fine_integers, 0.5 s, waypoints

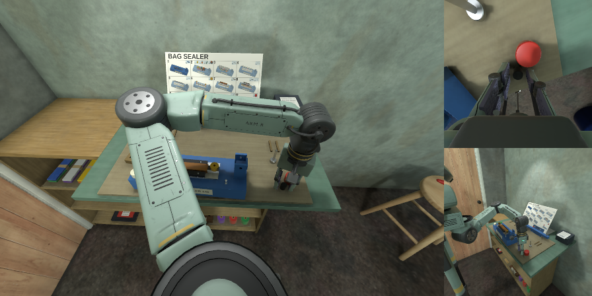R 527 -215 38, 0 -1 -100, -47 -88 1, 32. Base. Camera 236 -3 519, 69 -2 -73, -4 -100 0
52670,-21539,3801,30424,-7582,-28,3176,0,0,0

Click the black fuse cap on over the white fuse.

52675,-21524,3820,30430,-7582,-24,779,7,-4,-2
